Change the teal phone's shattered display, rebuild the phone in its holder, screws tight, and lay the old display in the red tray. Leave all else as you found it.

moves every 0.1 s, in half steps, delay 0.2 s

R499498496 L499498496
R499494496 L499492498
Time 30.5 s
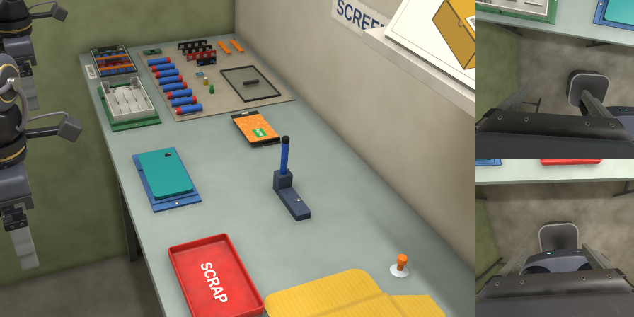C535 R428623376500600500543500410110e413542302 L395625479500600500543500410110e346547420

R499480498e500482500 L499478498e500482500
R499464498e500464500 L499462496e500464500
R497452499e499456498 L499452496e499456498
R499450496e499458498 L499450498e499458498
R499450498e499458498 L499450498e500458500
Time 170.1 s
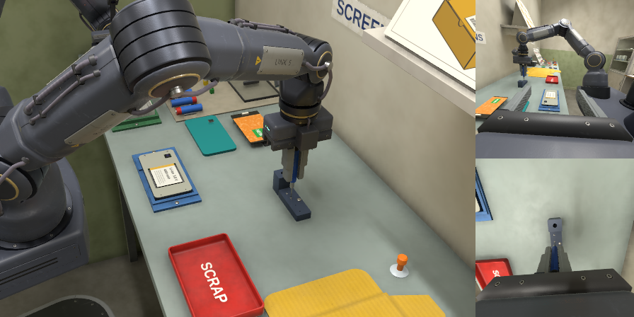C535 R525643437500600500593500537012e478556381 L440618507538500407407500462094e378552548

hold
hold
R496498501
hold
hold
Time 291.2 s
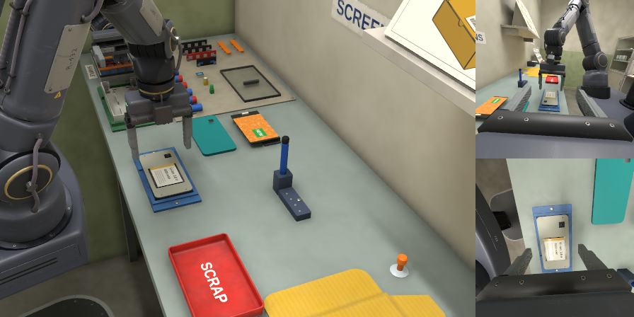C535 R462646459500600500592500538093e456534403 L440618507538500407407500462094e378552548

R495536508
R496524501
R497510499
R497502499500500500500
hold
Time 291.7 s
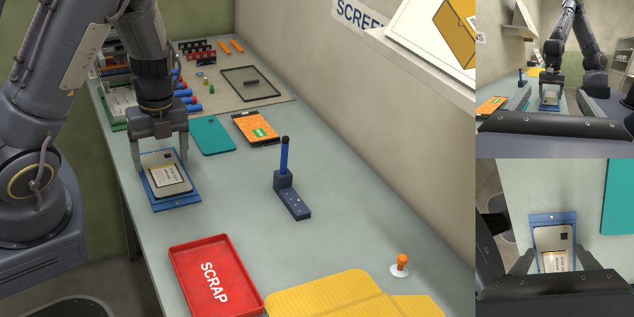C535 R461655461500600500592500538084e460537410 L440618507538500407407500462094e378552548

R499500498500500500460
R499500498500500500460
R499498498500500500460
hold
R499498498500500500460
R499500498500500500490
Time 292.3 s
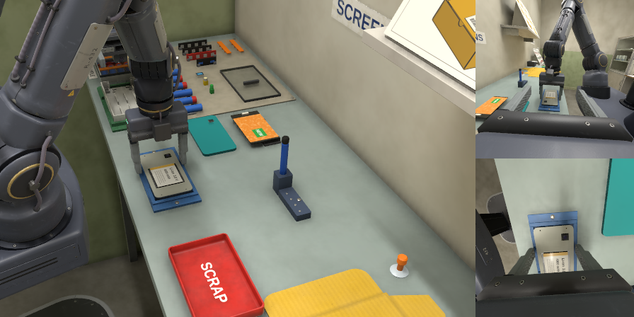C535 R461655462500600500592500538074e461537410 L440618507538500407407500462094e378552548

R499498498500500500490
R499498498500500500490
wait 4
R499482498 L508500476
R499462496 L518502451
R496440491 L526502428
R498424488 L533504413
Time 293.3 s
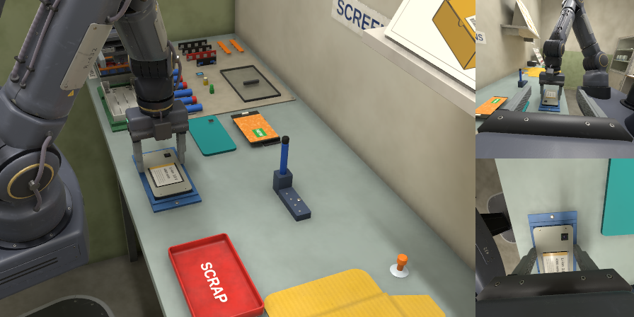C535 R461653462500600500592500538073e459536407 L441618504538500407407500462094e380552547

R499414485500502500500 L537506405e543502484
R498410484 L537506405
R498410484 L537504405
R499416485 L535504406
R498436488 L535504412
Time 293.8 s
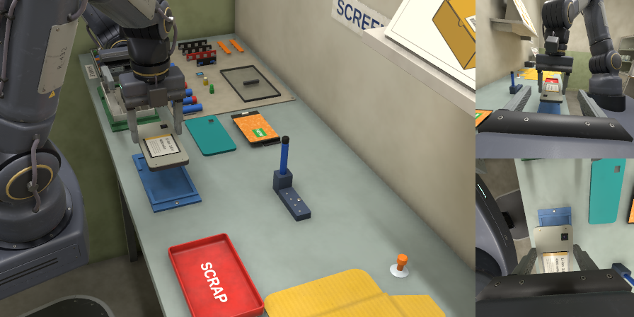C535 R461631458500600500593500537073e445531391 L451620480537500407407500463094e391554543

R497456493 L533504417
R499478496 L528504427
L522502438
R497498499 L520502450e535506478
R497498499 L516502458e531506480
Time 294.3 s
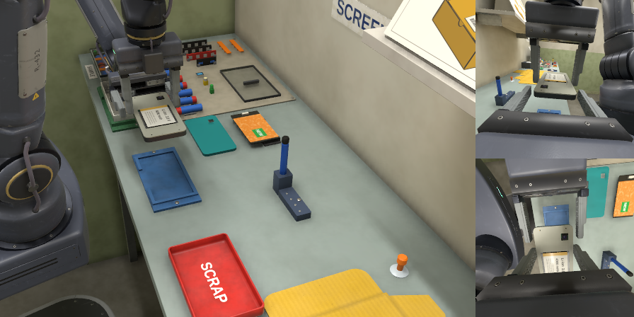C535 R461618456500600500593500537073e440530387 L460621457537500407407500463094e403558539

L509500473
hold
hold
hold
hold
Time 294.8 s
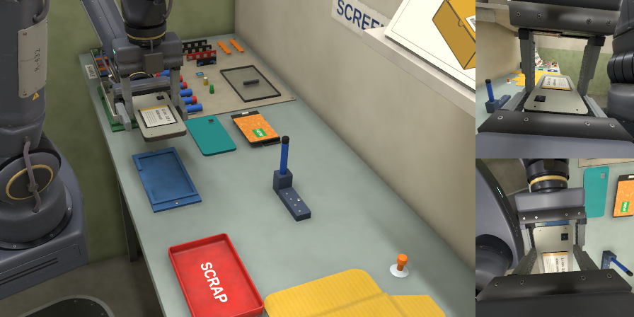C535 R461618456500600500593500537073e440530387 L463622450538500407407500462094e408559536

hold
hold
L497500499
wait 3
L498498501500500500460
L498498501500500500460
L497498499500500500460
hold
L497500499500500500460
L500500500500500500460
R498498501 L500500500500500500490
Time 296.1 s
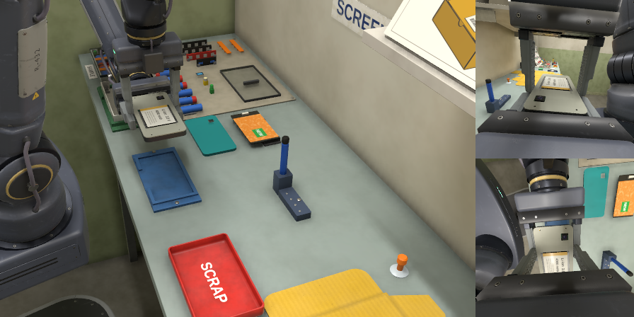C535 R461618456500600500592500538073e440530387 L463622450537500407407500463074e408559536

R496498501500502500500 L500498500500498500490
L497498499500498500490
L499498498
hold
R497498499
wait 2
R496494500
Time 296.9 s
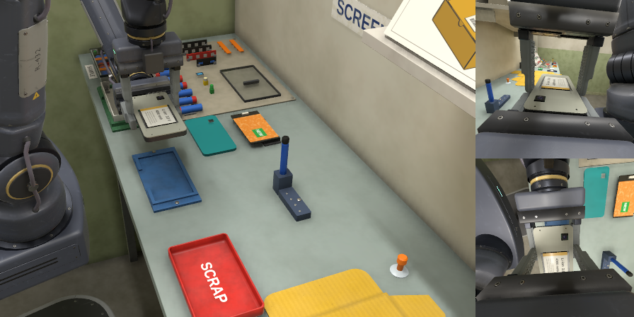C535 R461618456500600500593500538073e440530387 L463622450537500407407500463074e408559536

R496488501
R496484501 L500500500
R498482501
R497482499
R497488499
R497488499
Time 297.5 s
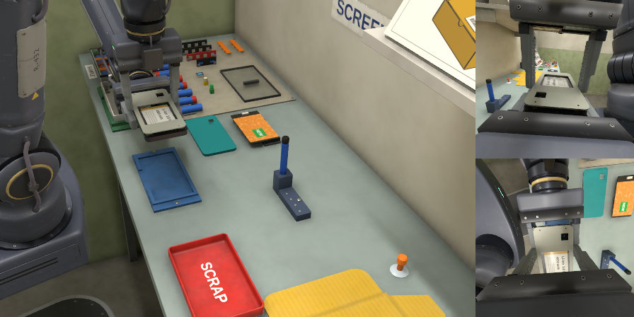C535 R461616456500600500593500537073e439530386 L463622450538500407407500462074e408559536

R498486501
R498488501
R497488499
R497488499
R497488499
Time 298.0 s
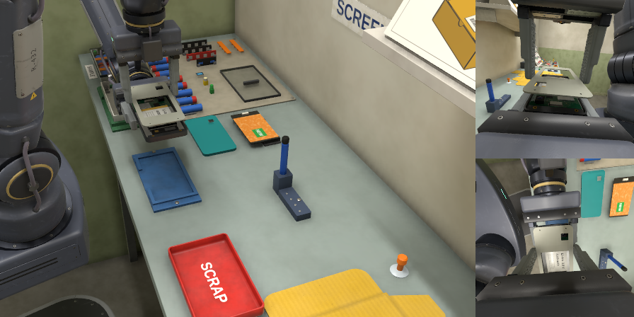C535 R461612456500600500593500537073e438530385 L463622450538500407407500462074e408559536

hold
hold
hold
R518494513
R540488526
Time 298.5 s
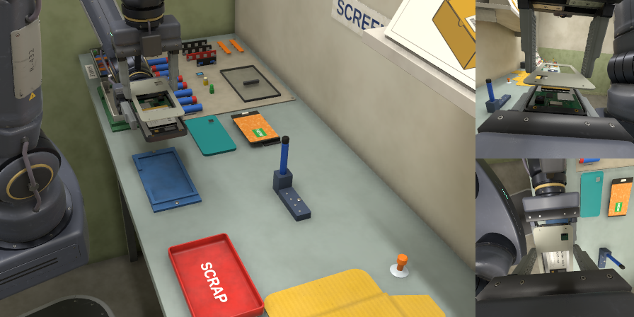C535 R461611456500600500593500537073e437530385 L463622450538500407407500462074e408559536

R563492542
R574500555
R568512568
R556526581
R531540589e564532579
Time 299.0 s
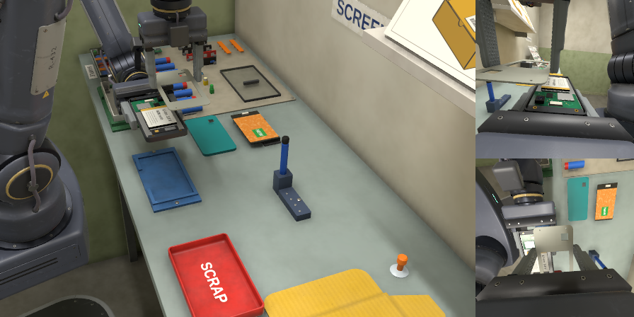C535 R475610467499600499593501537073e451532398 L463622450538500407407500462074e408559536

R510552590
R500556590
R497560589
R498570574
R498584556
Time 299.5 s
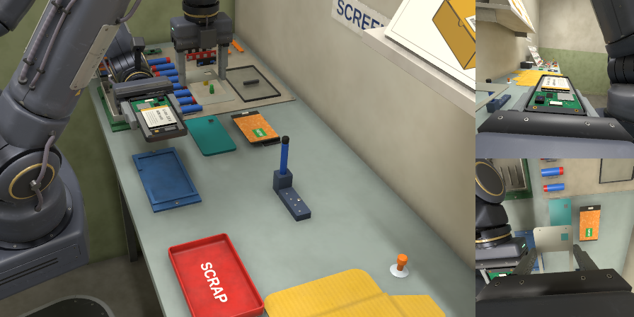C535 R482623491499600499593501537073e465542421 L463622450538500407407500462074e407559536

R498596535
R499598513
R498588501
R497570497
R497546499
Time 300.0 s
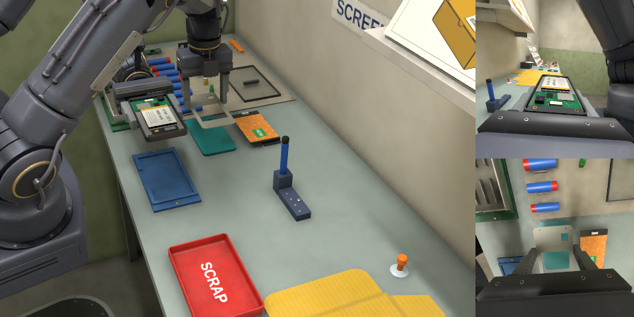C535 R482648502499600499593501537073e471552435 L463622450538500407407500462074e407559536

R497526499
R499510498
R499502498
hold
hold
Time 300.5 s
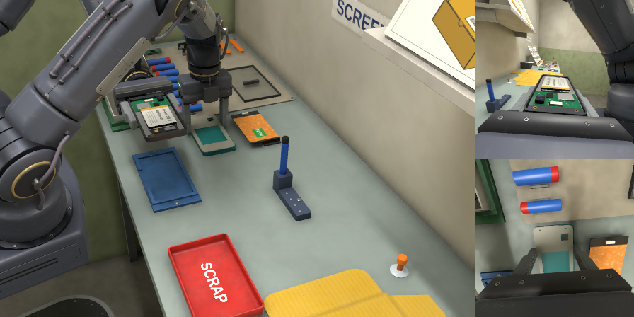C535 R481657502500600500593501537073e472555437 L463622450538500407407500462074e407559536

R499498498
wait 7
R497498499500500500511
hold
hold
hold
hold
